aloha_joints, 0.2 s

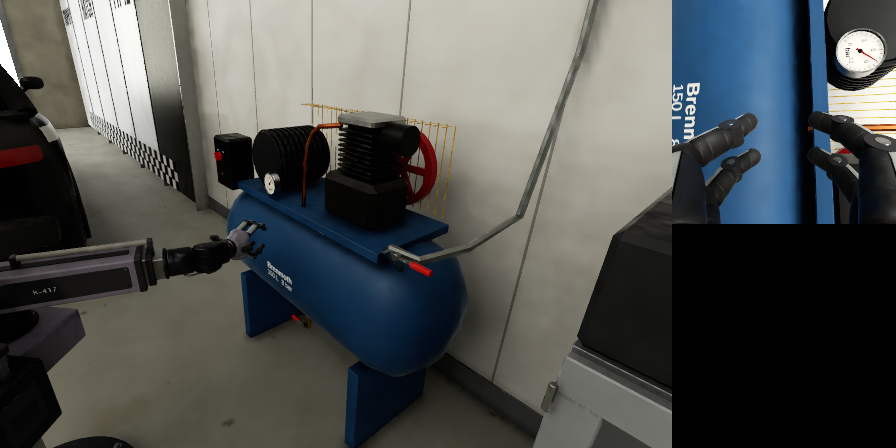R joints 64 2 8 77 -47 -77, 496 -514 744, 94 -30 -16, 13 -12 98, 44, tips 18 -30 146, 18 30 147, -18 30 147, -18 -30 147. Torso joints 454. Camera -590 -856 1280, 91 7 -40, 8 -100 2
[1.116, 0.002, 0.008, 1.344, -0.820, -1.342, 0.35, 0.018, -0.030, 0.146, 0.018, 0.030, 0.147, -0.018, 0.030, 0.147, -0.018, -0.030, 0.147, 0.454]

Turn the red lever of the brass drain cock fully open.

[1.117, 0.002, 0.007, 1.362, -0.819, -1.354, 0.35, 0.018, -0.030, 0.146, 0.018, 0.029, 0.147, -0.018, 0.030, 0.147, -0.018, -0.030, 0.147, 0.426]
